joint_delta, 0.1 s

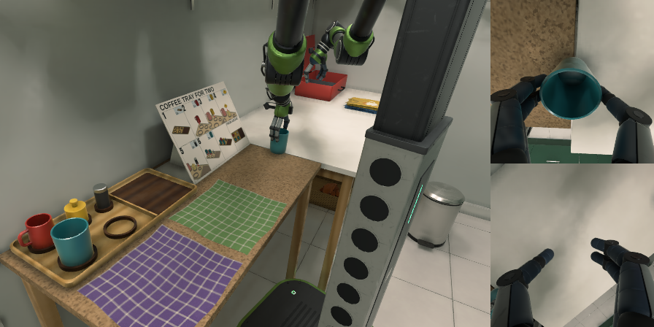R joints 54 35 68 36 -106 61, 501 -680 249, 19 -22 -96, -38 -92 14, 56, tips 0 -37 145, 12 36 147, -12 36 147. L joints -54 34 40 25 -41 139, 420 -299 79, 0 2 -100, 15 -99 -2, 68, tips 0 42 145, 12 -43 147, -12 -43 147. Torso joints 785. Base. Camera -248 739 592, 56 -68 -47, -76 -65 5

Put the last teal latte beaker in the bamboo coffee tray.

R500499503500499501501t500499500i500500500m500500500 L508430662461416557485t500486498i500513498m500510499 B500500500
